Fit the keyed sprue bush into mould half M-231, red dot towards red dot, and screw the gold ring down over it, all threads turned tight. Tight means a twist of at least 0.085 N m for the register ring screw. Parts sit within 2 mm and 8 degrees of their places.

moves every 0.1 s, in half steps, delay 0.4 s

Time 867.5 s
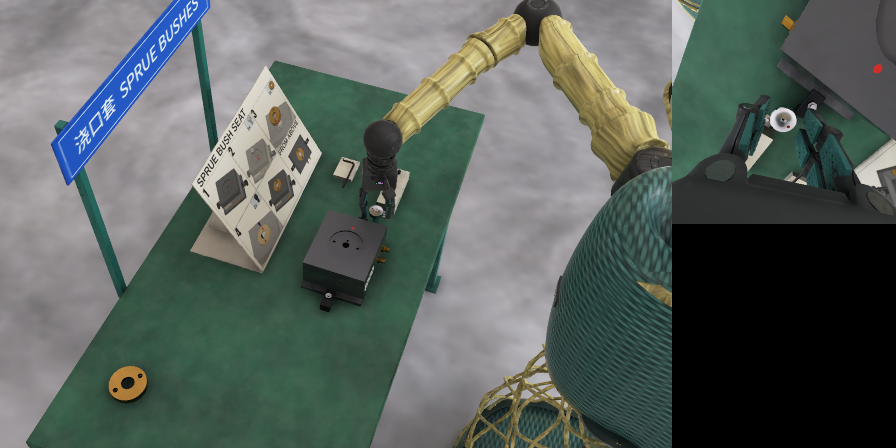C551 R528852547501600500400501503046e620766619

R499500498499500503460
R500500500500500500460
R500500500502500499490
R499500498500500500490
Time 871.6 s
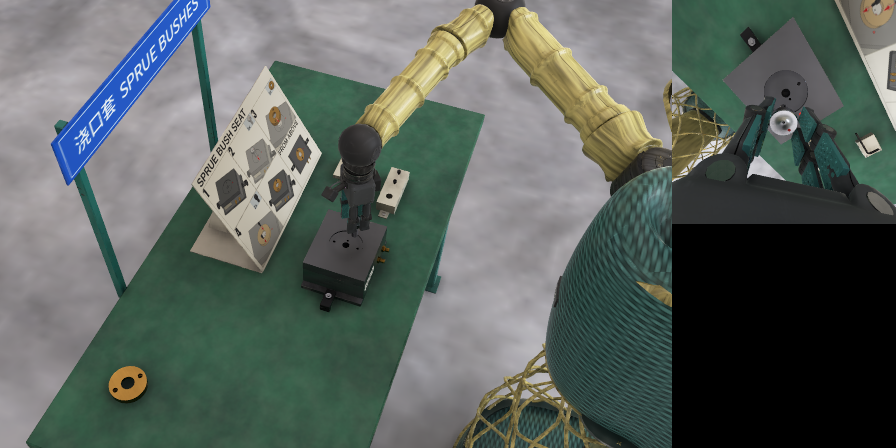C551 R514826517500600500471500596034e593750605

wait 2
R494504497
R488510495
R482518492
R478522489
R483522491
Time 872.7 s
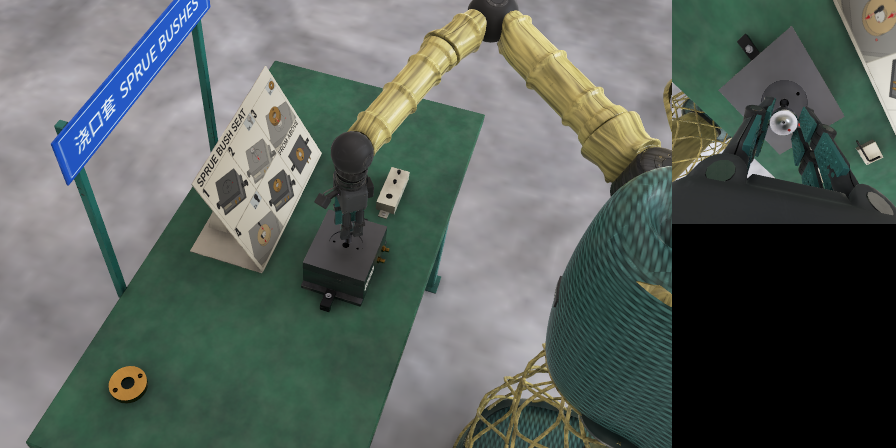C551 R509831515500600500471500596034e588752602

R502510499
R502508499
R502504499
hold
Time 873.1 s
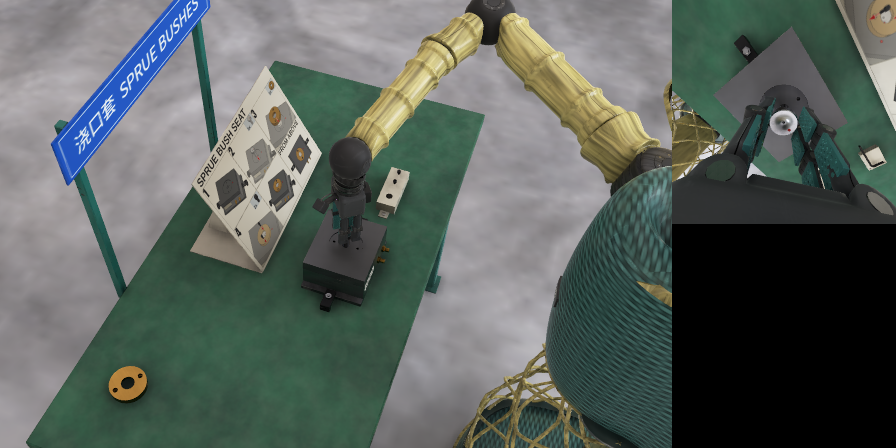C551 R509833515500600500471500596034e588753602

hold
R501506497
R501514497
R499522498e499516503
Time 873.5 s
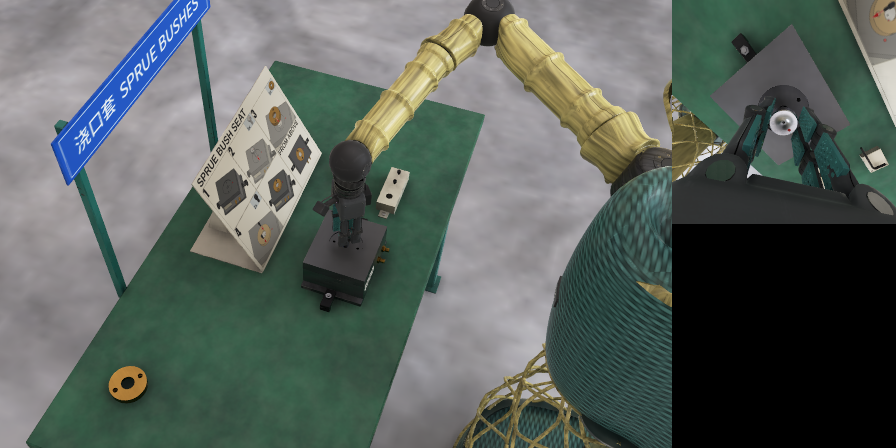C551 R509835515500600500471500596034e588754602

R500526500e500522504
R502524499
R501516497
R501512497
R501510497
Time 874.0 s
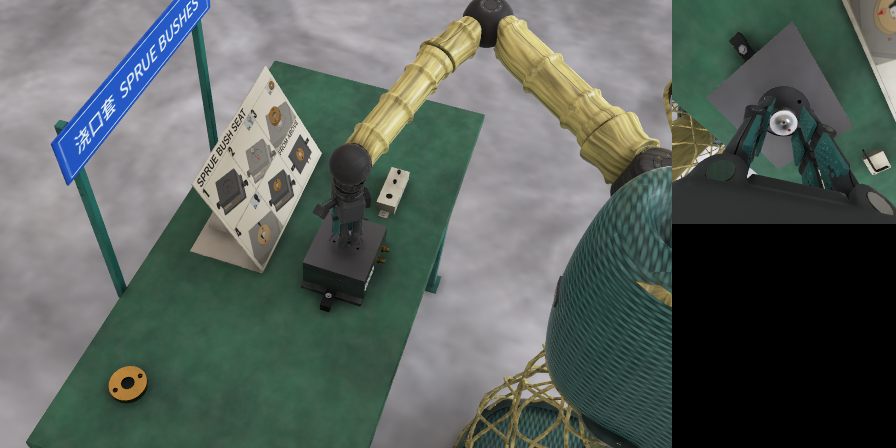C551 R509839515500600500471500596034e587757602

R500508500
R500506500
R502504499
R501504497
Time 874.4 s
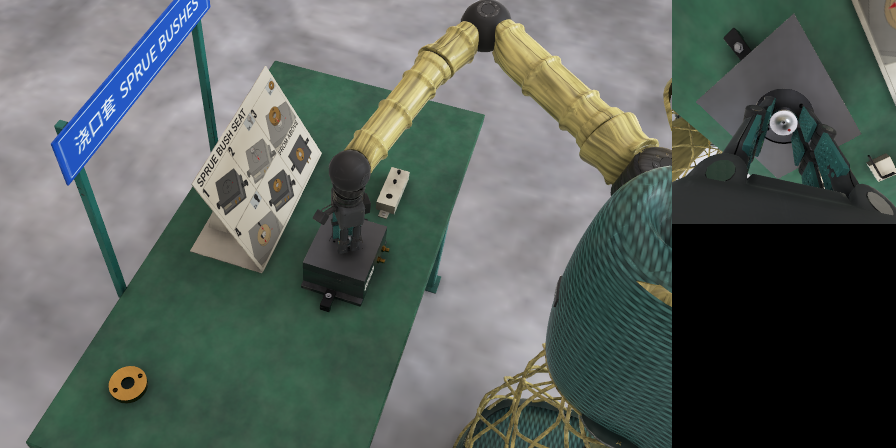C551 R509843515500600500471500596034e586758602

hold
hold
R500504500498500501522
hold
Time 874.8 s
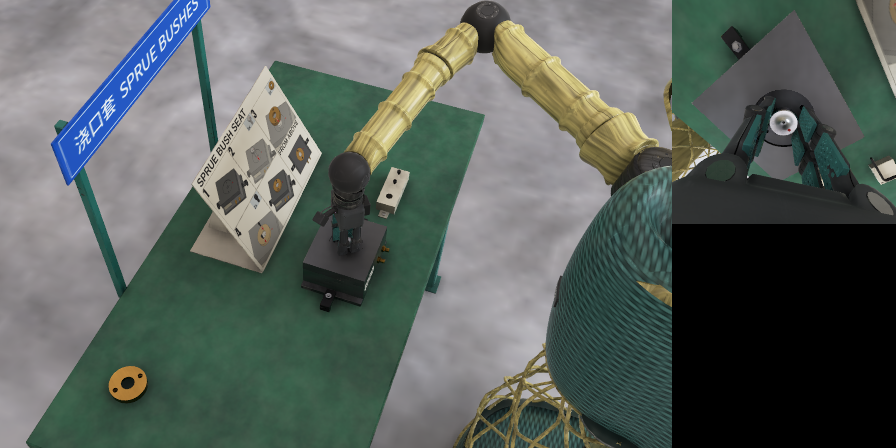C551 R509844515500600500471500596034e586759602

hold
hold
R499506498
hold
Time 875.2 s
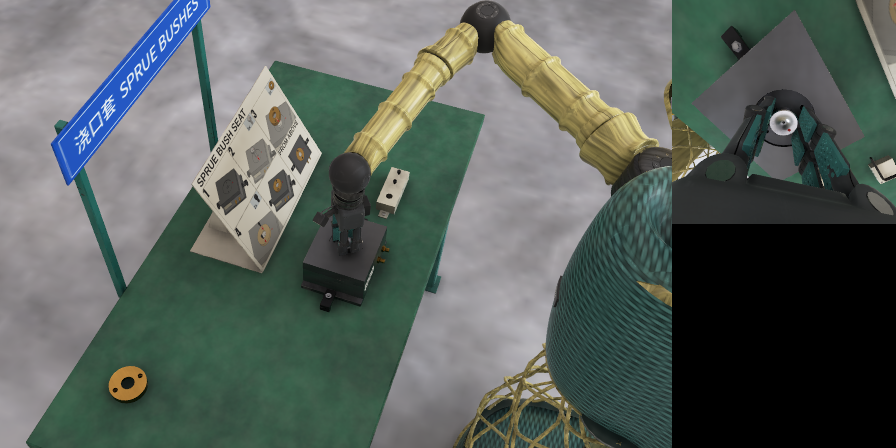C551 R509844515500600500471500596039e586759602

hold
hold
R500494500
R499480498
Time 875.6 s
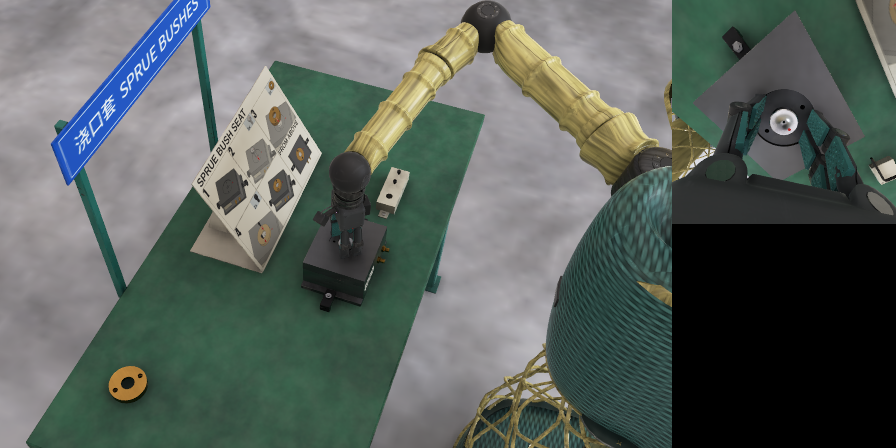C551 R509844515500600500471500596056e586759602

R492458491
R482444480499500503505
R458454457496500509500
R439476436493498513507e453498465
R428492426494498515500e441508455
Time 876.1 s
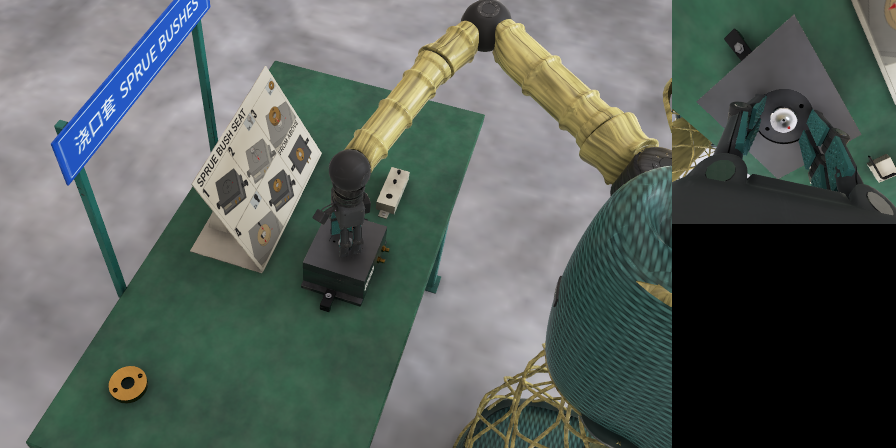C551 R509841514500600500471500596056e587758602

R425498423494498515504e439510452
R425500423494498517500
R424500421494496517504
R424500421494496517500
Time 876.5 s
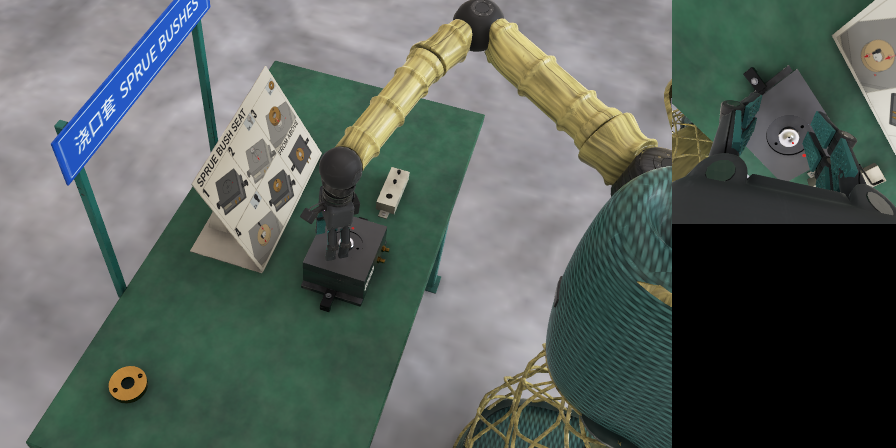C551 R496833502492600496470501596066e577754595

R424500421494498517505
R423500424494498517500e449520446
R422500427494498517504
R420500430492498518500
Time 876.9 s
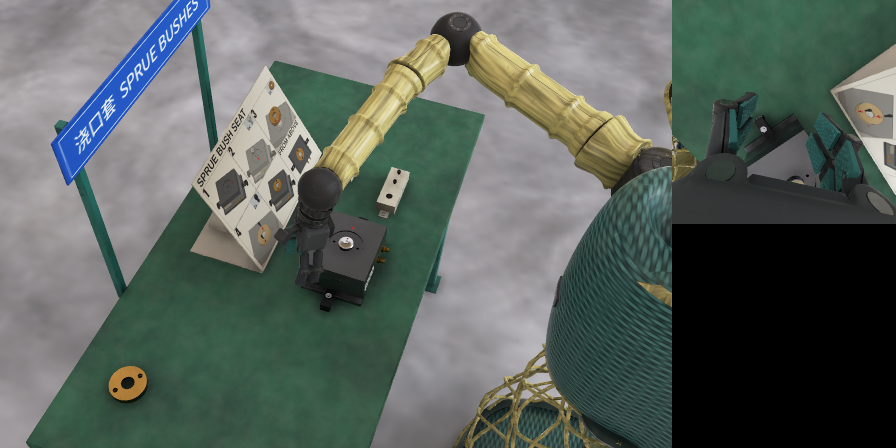C551 R480833486481598492468502595075e564756583

R416500432492498518504
R414498436494498517500
R411498440494498517504
R407500445495498519500
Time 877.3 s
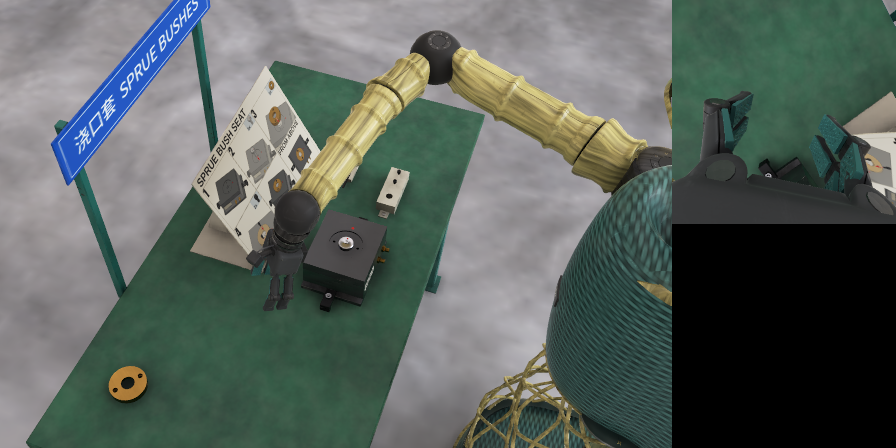C551 R463833470470594487466503594084e553759571

R405500450495498519505
R404498451495498519500e467528438
R405498453494498517504e468530435
R403500454494498517500e472532433
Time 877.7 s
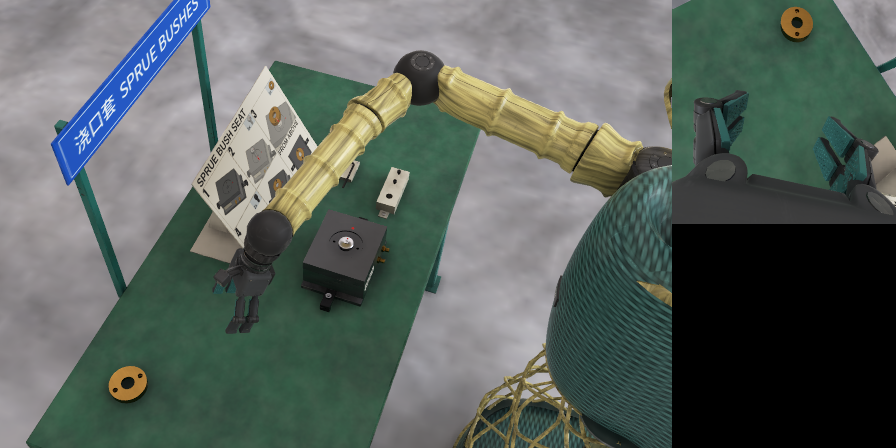C551 R446833458461590483465503594093e546761560

R401498455495498519504
R403500454495498519500
R403498454495498519504
R408518455495498519500
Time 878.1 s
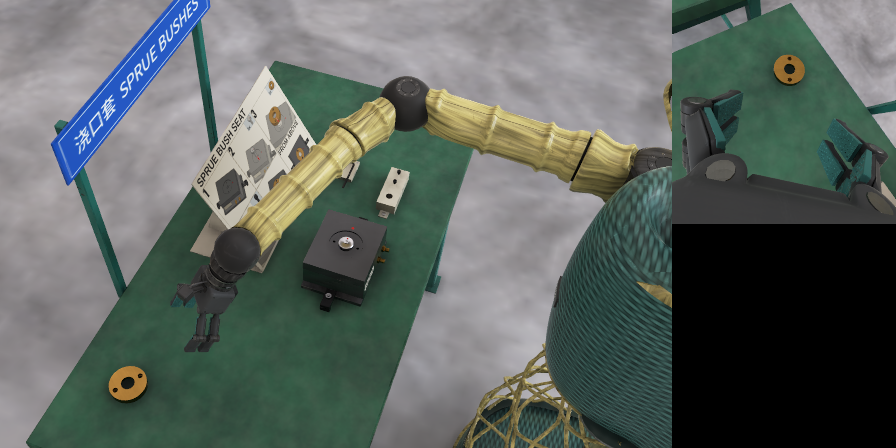C551 R425832448451585478463503593102e539767546

R416536460495500519500
R440556472496500514500
R465564483498500508500
R483554494
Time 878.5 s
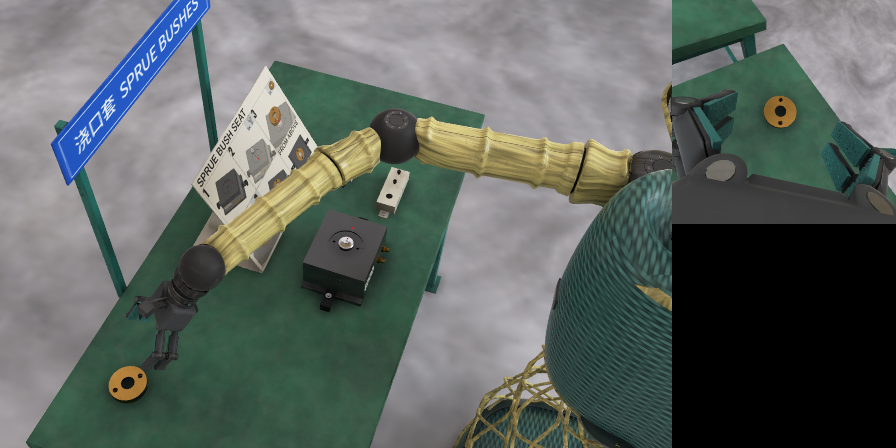C551 R404833438442577474461502592111e533773528

R495536498
R500516500
hold
hold
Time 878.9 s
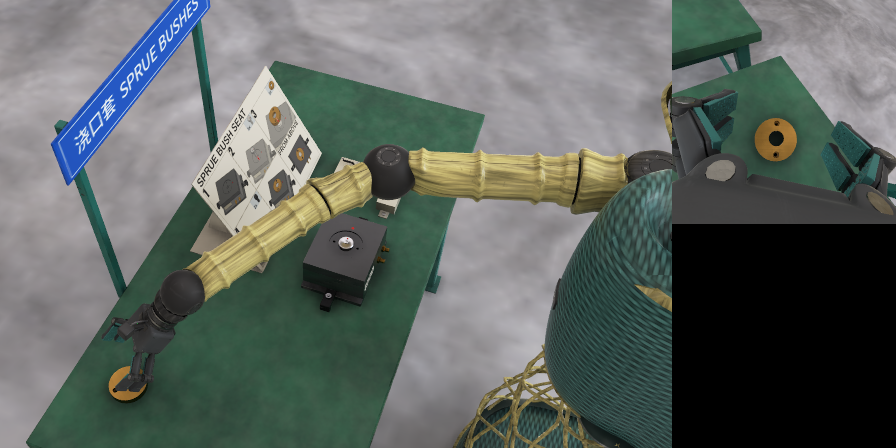C551 R393845433437573472460501592111e530784513

hold
hold
hold
hold
hold
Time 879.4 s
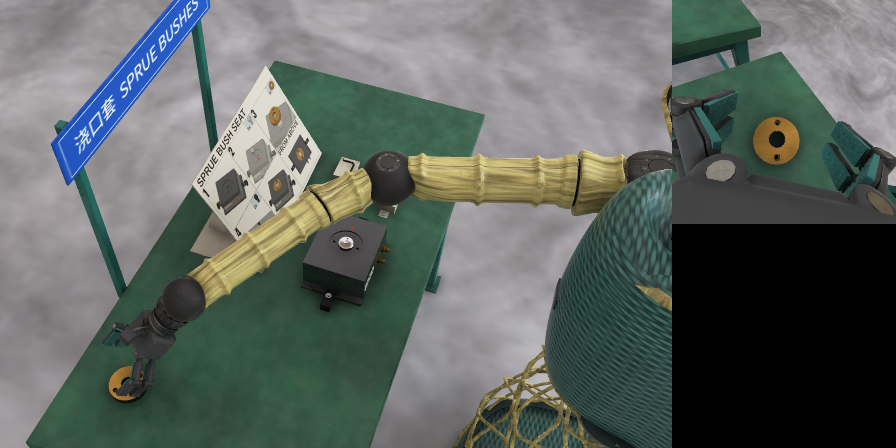C551 R392848433436572472461501592111e530787511

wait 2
R498508501
R496520500501500502497
R493536499
R493546499500500500491
R496544500
R497536499
R500524500
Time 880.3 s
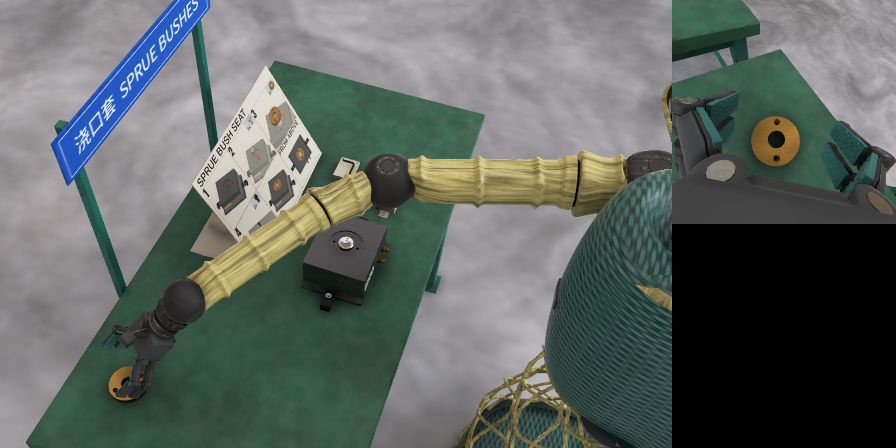C551 R392852433436572472461500592108e530790510

R502516499
hold
R500502500
R500500500500500500460
